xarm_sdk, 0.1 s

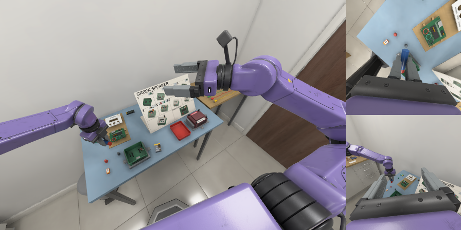R 419 -130 512, 59 78 -21, 81 -57 14, 94. L 506 202 181, 0 0 -100, 80 -60 -1, 16. Base. Head -19 48. Camera 125 -25 697, 63 -22 -74, -33 -95 0
right.set_servo_cartesian([419.4, -130.4, 512.5, 146.0, -75.5, 88.0])
right.set_gripper_position(850)
left.set_servo_cartesian([506.0, 202.0, 181.5, -179.7, -0.1, 53.4])
left.set_gripper_position(147)
base.move(0.0, 0.0, 0.0)
head.move(-19.0, 47.9)

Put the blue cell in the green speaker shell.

right.set_servo_cartesian([419.5, -130.6, 512.4, 146.1, -75.6, 87.9])
left.set_servo_cartesian([500.1, 171.8, 160.5, -179.7, -0.1, 66.9])
left.set_gripper_position(0)
